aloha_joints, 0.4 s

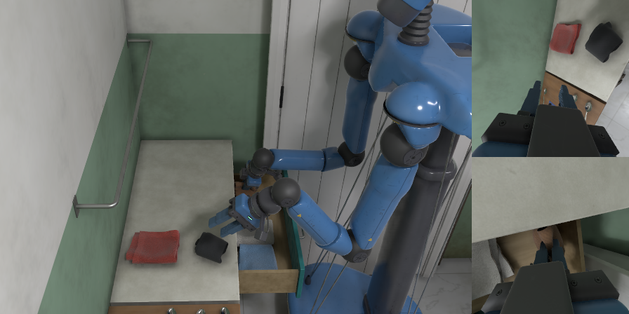R joints -6 -10 107 -25 -86 3, 425 -275 730, 23 -40 -89, -1 -91 40, 12. L joints 6 4 139 10 -93 -93, 534 226 1019, 76 -9 -64, -64 0 -77, 39. Torso joints 626. Base. Camera 543 1187 2014, -4 -79 -62, -100 4 2
[0.108, 0.076, 2.418, 0.172, -1.630, -1.628, 0.41, -0.098, -0.167, 1.862, -0.431, -1.497, 0.047, 0.12, 0.626, 0.000, 0.000, 0.000]

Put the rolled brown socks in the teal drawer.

[0.108, 0.076, 2.418, 0.172, -1.630, -1.628, 0.41, -0.252, -0.138, 1.662, -0.715, -1.455, 0.227, 0.10, 0.626, 0.000, 0.000, 0.000]
